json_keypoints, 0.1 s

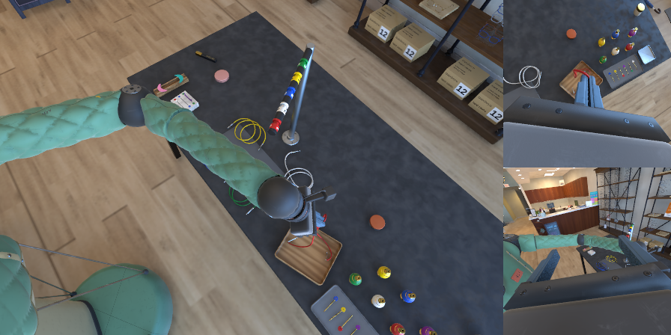R 448 -342 726, 38 92 -7, 92 -38 10, 110. L 877 -265 350, 49 -31 -81, -54 -84 0, 2. Camera 613 -362 1118, 22 38 -90, 86 -51 0
{"right": {"points": [402.6, -452.8, 734.6, 388.5, -317.9, 720.1, 508.4, -366.7, 732.6]}, "left": {"points": [818.1, -227.2, 447.8, 870.9, -274.0, 350.1, 882.5, -255.9, 350.1]}}

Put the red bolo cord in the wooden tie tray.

{"right": {"points": [402.2, -454.1, 734.8, 388.2, -319.2, 720.1, 508.0, -368.0, 732.8]}, "left": {"points": [835.2, -259.0, 412.4, 888.5, -305.2, 314.9, 899.4, -288.4, 314.9]}}
